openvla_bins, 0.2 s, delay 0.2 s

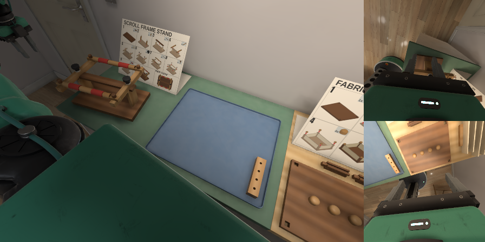R 501 108 246, 0 60 80, 80 48 -36, 110. L -661 -302 720, -1 59 81, 33 -76 56, 40. Base. Head 37 53. Camera 649, 0 -60 -80

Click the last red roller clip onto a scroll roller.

done
